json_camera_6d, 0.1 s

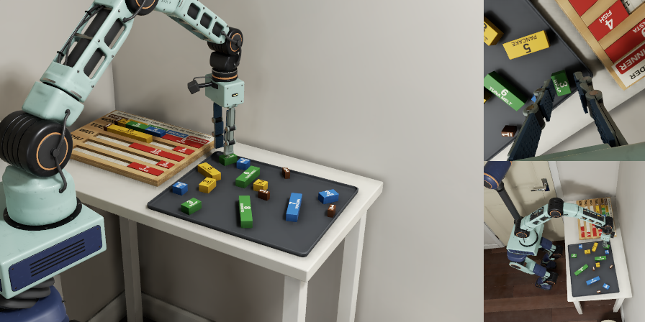R -48 -46 1796, -2 89 46, -56 -39 73, 35. Base. Camera 845, 1 -89 -46
{"arm": {"position": [-0.048, -0.046, 1.796], "rotation": [-0.829, 0.238, -0.506, -0.559, -0.392, 0.730], "gripper": 0.035}, "base": [0.000, 0.000, 0.000]}

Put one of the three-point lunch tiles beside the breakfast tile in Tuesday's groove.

{"arm": {"position": [-0.039, -0.042, 1.794], "rotation": [-0.808, 0.252, -0.533, -0.589, -0.384, 0.711], "gripper": 0.035}, "base": [0.000, 0.000, 0.000]}
